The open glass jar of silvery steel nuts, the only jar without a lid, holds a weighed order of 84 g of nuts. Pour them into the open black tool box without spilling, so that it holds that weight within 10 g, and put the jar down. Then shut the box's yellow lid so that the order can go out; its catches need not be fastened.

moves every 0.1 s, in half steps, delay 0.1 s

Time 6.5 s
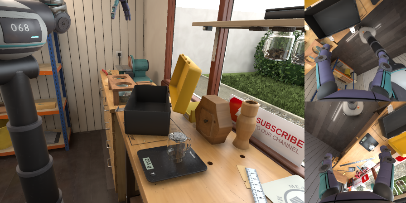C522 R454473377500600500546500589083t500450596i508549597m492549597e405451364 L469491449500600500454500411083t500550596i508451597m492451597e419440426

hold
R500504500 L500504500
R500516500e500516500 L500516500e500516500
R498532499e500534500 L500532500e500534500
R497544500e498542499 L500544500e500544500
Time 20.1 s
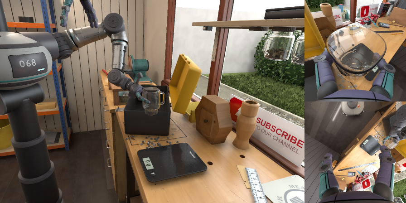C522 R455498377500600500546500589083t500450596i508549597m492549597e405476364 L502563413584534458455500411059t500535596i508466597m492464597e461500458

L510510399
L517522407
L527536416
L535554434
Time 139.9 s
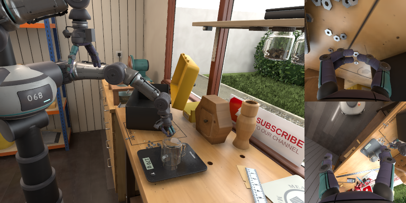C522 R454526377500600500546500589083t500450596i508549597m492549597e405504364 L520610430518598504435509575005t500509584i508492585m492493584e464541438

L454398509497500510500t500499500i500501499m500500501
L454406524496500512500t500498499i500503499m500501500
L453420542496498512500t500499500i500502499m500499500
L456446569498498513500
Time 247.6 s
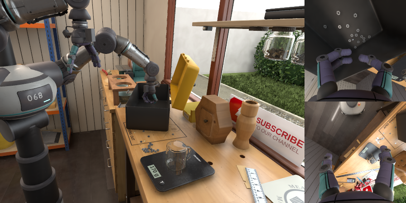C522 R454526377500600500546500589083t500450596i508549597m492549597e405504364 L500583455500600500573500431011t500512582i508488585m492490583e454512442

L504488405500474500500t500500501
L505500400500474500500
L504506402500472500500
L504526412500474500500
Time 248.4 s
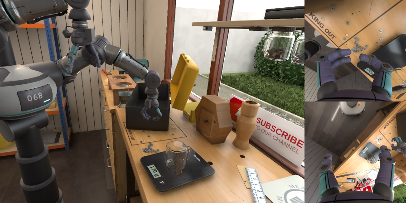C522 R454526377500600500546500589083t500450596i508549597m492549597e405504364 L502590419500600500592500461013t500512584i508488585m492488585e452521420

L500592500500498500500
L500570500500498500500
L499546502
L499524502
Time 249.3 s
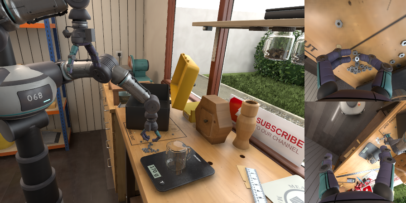C522 R454526377500600500546500589083t500450596i508549597m492549597e405504364 L502612419500600500593500463013t500512584i508488585m492488585e457536420

L497518500500490500500
L497518500
L500512500
hold
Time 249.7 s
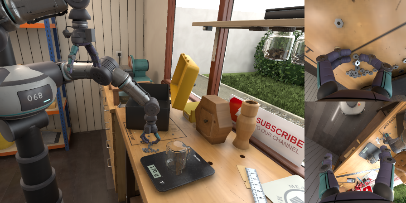C522 R454526377500600500546500589083t500450596i508549597m492549597e405504364 L501615419500600500595500467013t500512584i508488585m492488585e458538419

hold
Lt500498500i500502500m500502500
Lt500495500i500505500m500505500
hold
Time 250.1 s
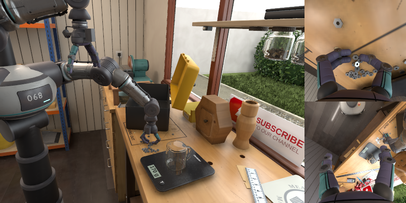C522 R454526377500600500546500589083t500450596i508549597m492549597e405504364 L502616419500600500595500467012t500512584i508488585m492488585e458538419

Lt500499500i500501500m500501500
Lt500499499i500501499m500501499
hold
hold
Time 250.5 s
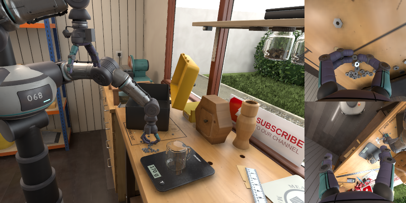C522 R454526377500600500546500589083t500450596i508549597m492549597e405504364 L502616419500600500595500467006t500509584i508492584m492491584e458538419

hold
hold
L500498500t500500501i500500501m500501501
L500494500t500500501m500501500
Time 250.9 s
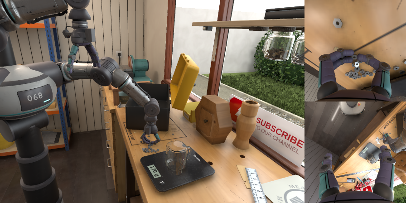C522 R454526377500600500546500589083t500450596i508549597m492549597e405504364 L502616419500600500595500467005t500508583i508492584m492491584e458538419

L500490500t500499500i500501500
L498482503t500499500i500501500m500501500
L496450519t500499499
L496416534t500499499m500501499
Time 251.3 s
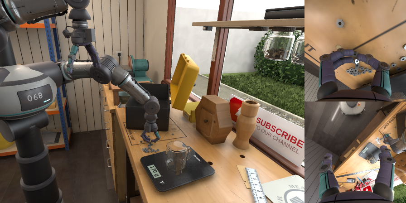C522 R454526377500600500546500589083t500450596i508549597m492549597e405504364 L501612419500600500594500467004t500508584i508493584m492492584e457537419

L494400543t500499500i500501500m500501500
L493398544t500499500
L493406554m500501500
L496418568t500500501m500501500
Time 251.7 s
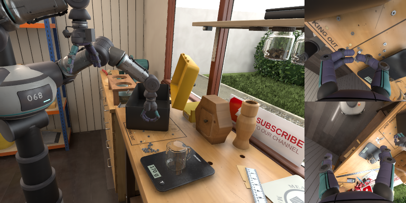C522 R454526377500600500546500589083t500450596i508549597m492549597e405504364 L500591429500600500594500467002t500507583i508493584m492493584e454521423

L497446584
L498478562
L500494524500498500500
hold
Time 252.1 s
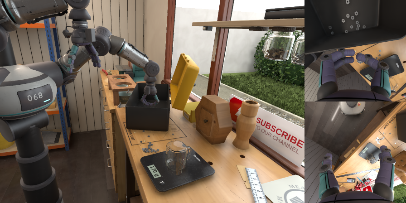C522 R454526377500600500546500589083t500450596i508549597m492549597e405504364 L500581443500600500595500468002t500507584i508494584m492494584e452513431

hold
L499504519
L498512545
L499516560
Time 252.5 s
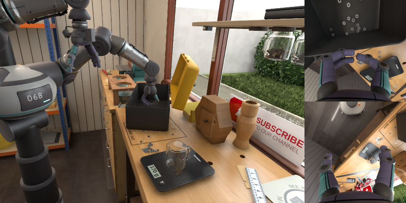C522 R454526377500600500546500589083t500450596i508549597m492549597e405504364 L500582445500600500595500468002t500507584i508494584m492494584e452513432

L500516566
L498524550
L500536524
L499530504
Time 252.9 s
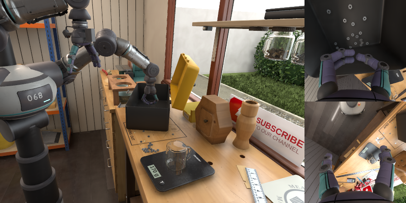C522 R454526377500600500546500589083t500450596i508549597m492549597e405504364 L500587457500600500595500468002t500507584i508494584m492494584e455514440

L500514500
hold
hold
Lt500501500m500499501
L500496500t500504500i500496501m500496501
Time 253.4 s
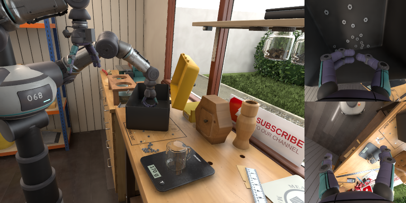C522 R454526377500600500546500589083t500450596i508549597m492549597e405504364 L500590457500600500595500468002t500507584i508494584m492494584e457516440

L500492500t500506499i500495500m500494500
L498480499500502500500t500505500i500495500m500495500
L497466493500504500500
L492456470500508500500t500501500
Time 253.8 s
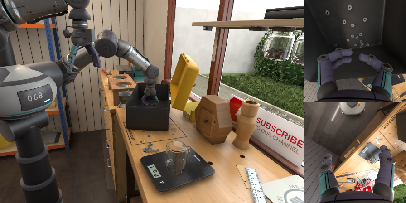C522 R454526377500600500546500589083t500450596i508549597m492549597e405504364 L500587457500600500594500467012t500512584i508489585m492489585e456515440

L487454442500510500500
L482470421500512500500
L479488409500514500500
L478500403500514500500
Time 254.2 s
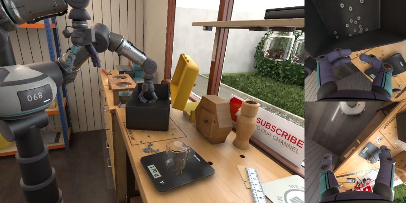C522 R454526377500600500546500589083t500450596i508549597m492549597e405504364 L497580444500600500591500460013t500513584i508488585m492488585e450510433

L478508406500514500500
L482528418500512500500
L488554435499510502500
L492576463499508502500
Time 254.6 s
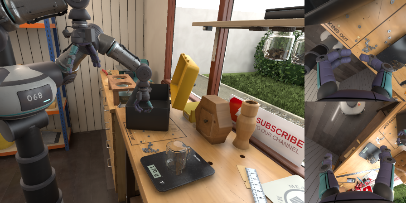C522 R454526377500600500546500589083t500450596i508549597m492549597e405504364 L493584425500600501587500451013t500513584i508488585m492488585e446510422

L498590486
L500594497
L499588502498502499500
L499568502
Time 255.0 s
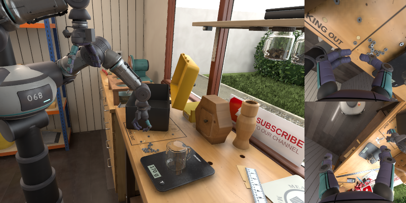C522 R454526377500600500546500589083t500450596i508549597m492549597e405504364 L492603421500600500586500448013t500513584i508488585m492488585e451521419

L500546500
L500522500
hold
hold
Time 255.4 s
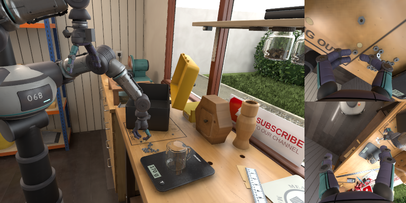C522 R454526377500600500546500589083t500450596i508549597m492549597e405504364 L492612421500600500585500448013t500513584i508488585m492488585e455528419

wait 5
L500508500500498500500
L499518502500494500500
L497518500
L498512499
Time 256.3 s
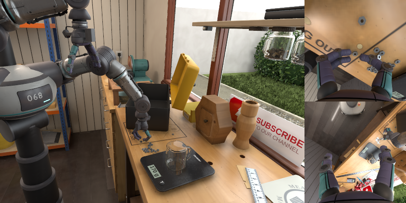C522 R454526377500600500546500589083t500450596i508549597m492549597e405504364 L492614421500600500586500450013t500513584i508488585m492488585e455529419

L500506500
hold
hold
Lt500498500i500502500m500502500
Lt500494500i500505500m500505500
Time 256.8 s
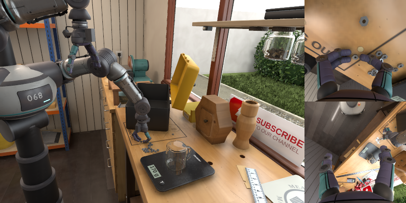C522 R454526377500600500546500589083t500450596i508549597m492549597e405504364 L492615421500600500587500450013t500513584i508488585m492488585e456530419

Lt500495500
Lt500499499i500501499m500501499
Lt500499499i500501499m500501499
hold
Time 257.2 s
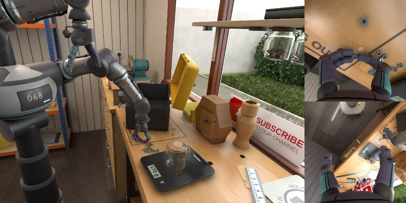C522 R454526377500600500546500589083t500450596i508549597m492549597e405504364 L492615421500600500587500450006t500509584i508492584m492491584e456530419

hold
Lt500500501i500500501m500501501
Lt500499500m500501500
Li500501500
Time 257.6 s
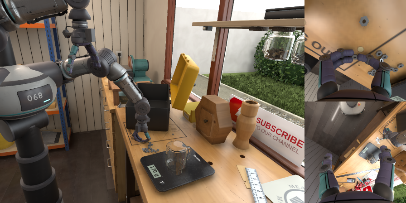C522 R454526377500600500546500589083t500450596i508549597m492549597e405504364 L492616421500600500587500450005t500508583i508492584m492492584e456530419

Lt500500501i500500501
Lt500499499i500501499m500502499
hold
Lt500499500i500501500m500501500
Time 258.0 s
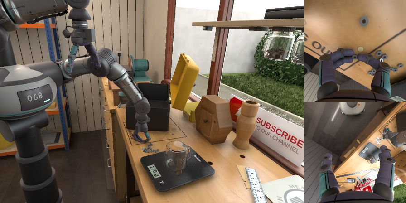C522 R454526377500600500546500589083t500450596i508549597m492549597e405504364 L492615421500600500587500450005t500508584i508493584m492492584e456530419

Lt500499500i500501500
L500496500t500499499
L500494500t500498499
L498492499i500501500m500502499
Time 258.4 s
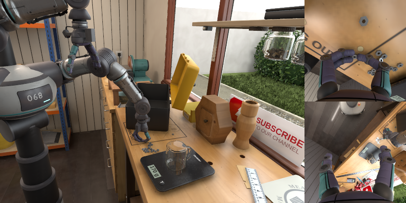C522 R454526377500600500546500589083t500450596i508549597m492549597e405504364 L492615421500600500587500450004t500508584i508494584m492492585e456530419

L499482502
L501448516
L502414528t500500501m500501499
L502400536i500499501m500502500
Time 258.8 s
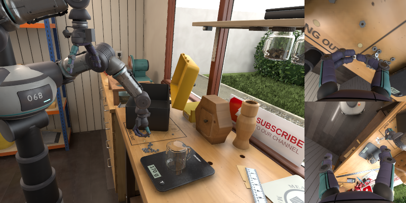C522 R454526377500600500546500589083t500450596i508549597m492549597e405504364 L492607423500600500587500450003t500507583i508494584m492492585e454526420

L501398540
L501406550m500503500
L502418563
L505446582
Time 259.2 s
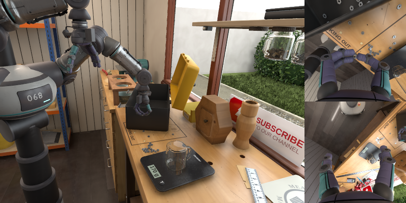C522 R454526377500600500546500589083t500450596i508549597m492549597e405504364 L493586433500600500587500450004t500508585i508494585m492493585e448512425

L506476598
L508508596
L505532582m500502499
L503542551t500498499
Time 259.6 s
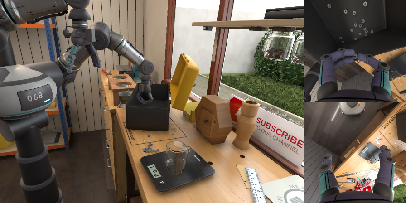C522 R454526377500600500546500589083t500450596i508549597m492549597e405504364 L494583453500600499587500450003t500508585i508493585m492493586e450508436

L501540520m500503499
L500524503m500503498
hold
L498500499t500498499
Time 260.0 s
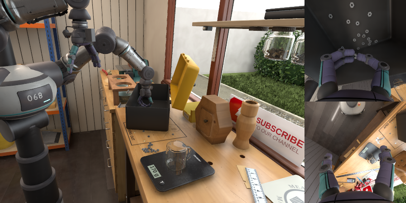C522 R454526377500600500546500589083t500450596i508549597m492549597e405504364 L494590458500600500587500450003t500508585i508493585m492493586e454512441

Lt500498498
Lm500503498
L500500500
hold
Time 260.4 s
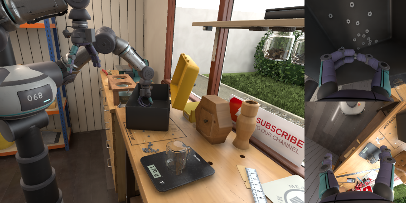C522 R454526377500600500546500589083t500450596i508549597m492549597e405504364 L494590458500600500587500450003t500507584i508493585m492493585e454512441

Lm500503497
hold
hold
L500498500t500501499i500497500m500500498
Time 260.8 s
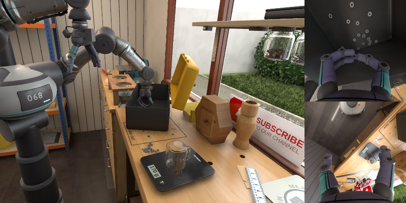C522 R454526377500600500546500589083t500450596i508549597m492549597e405504364 L494590458500600500587500450003t500508584i508493585m492493584e454512441

L500492500t500504499i500495500m500497499
L498478499500504500500t500505499m500496499
L500464493500512500500m500496500
L506456470500530500500t500502500m500497501
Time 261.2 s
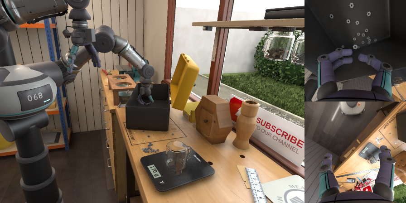C522 R454526377500600500546500589083t500450596i508549597m492549597e405504364 L494587458500600500585500448010t500511583i508489585m492491583e453511441

L513454443501550498500t500501501
L518472420500562500500t500500501m500499501
L519494408500564500500
L519524415500558500500
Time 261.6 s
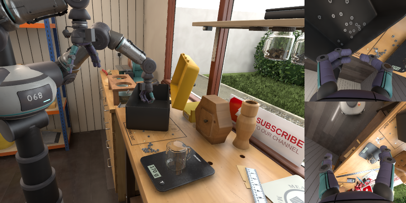C522 R454526377500600500546500589083t500450596i508549597m492549597e405504364 L497579444500600500560500420013t500513584i508489585m492488584e450508437

L516552433500550500500
L509576463500532500500
L503590485500516500500
L500596497500508500500
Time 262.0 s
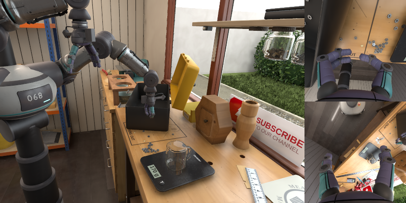C522 R454526377500600500546500589083t500450596i508549597m492549597e405504364 L500592432500600500532500405013t500513584i508489585m492488584e454516431

L500592500
L499570502498502499500
L499546502
L499524502500502500500
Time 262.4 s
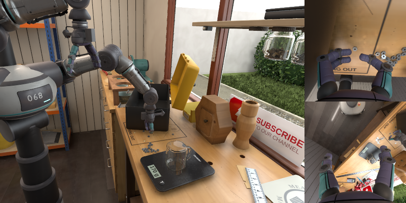C522 R454526377500600500546500589083t500450596i508549597m492549597e405504364 L500609432500600500529500404013t500513584i508489585m492488584e460527431

hold
hold
hold
L494508498500506500500
L488518496500512500500
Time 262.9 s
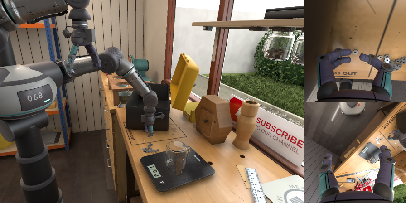C522 R454526377500600500546500589083t500450596i508549597m492549597e405504364 L500612432500600500528500404013t500513584i508489585m492488584e461530431

L490518497
L496512499
hold
hold
